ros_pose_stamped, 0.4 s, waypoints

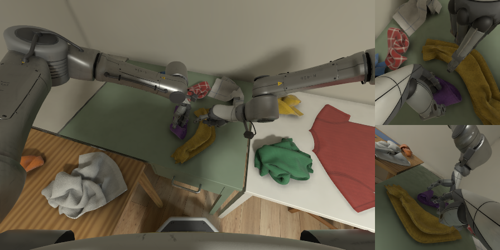R 527 -100 836, 11 22 -97, 45 86 24, 0, tips 27 86 102, 31 119 131, 5 43 70, -11 41 64. L 553 41 820, -49 32 -81, -68 43 59, 36, tips 14 -25 134, 25 -77 135, 7 -76 135, -11 -77 131. Base. Head 0 53. Camera 130 -1 1390, 59 0 -80, 0 -100 0
right_pose: {position: {x: 0.5274, y: -0.0998, z: 0.8358}, orientation: {x: 0.234, y: 0.964, z: 0.119, w: 0.027}}
right_gripper: {position: 0.0000}
right_thumb: {thumb_x: 0.0273, thumb_y: 0.0857, thumb_z: 0.1017}
right_index: {index_x: 0.0311, index_y: 0.1192, index_z: 0.1313}
right_middle: {middle_x: 0.0054, middle_y: 0.0429, middle_z: 0.0703}
right_ring: {ring_x: -0.0110, ring_y: 0.0405, ring_z: 0.0637}
left_pose: {position: {x: 0.5528, y: 0.0406, z: 0.8197}, orientation: {x: 0.458, y: -0.834, z: -0.272, w: 0.146}}
left_gripper: {position: 0.0356}
left_thumb: {thumb_x: 0.0143, thumb_y: -0.0246, thumb_z: 0.1339}
left_index: {index_x: 0.0246, index_y: -0.0766, index_z: 0.1352}
left_middle: {middle_x: 0.0066, middle_y: -0.0764, middle_z: 0.1346}
left_ring: {ring_x: -0.0114, ring_y: -0.0768, ring_z: 0.1311}
base: {forward: 0.0000, left: 0.0000, turn_left: 0.000}
head: {pan: 0.000, tilt: 0.931}

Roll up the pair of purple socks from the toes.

right_pose: {position: {x: 0.5275, y: -0.0995, z: 0.8357}, orientation: {x: 0.235, y: 0.965, z: 0.118, w: 0.027}}
right_thumb: {thumb_x: 0.0271, thumb_y: 0.0853, thumb_z: 0.1023}
right_index: {index_x: 0.0310, index_y: 0.1191, index_z: 0.1313}
right_middle: {middle_x: 0.0055, middle_y: 0.0429, middle_z: 0.0690}
right_ring: {ring_x: -0.0110, ring_y: 0.0406, ring_z: 0.0636}
left_pose: {position: {x: 0.5526, y: 0.0401, z: 0.8137}, orientation: {x: 0.466, y: -0.850, z: -0.215, w: 0.120}}
left_gripper: {position: 0.0247}
left_thumb: {thumb_x: 0.0155, thumb_y: -0.0287, thumb_z: 0.1339}
left_index: {index_x: 0.0246, index_y: -0.0698, index_z: 0.1352}
left_middle: {middle_x: 0.0065, middle_y: -0.0697, middle_z: 0.1346}
left_ring: {ring_x: -0.0114, ring_y: -0.0698, ring_z: 0.1311}
base: {forward: 0.0001, left: 0.0000, turn_left: 0.000}
head: {pan: 0.001, tilt: 0.931}
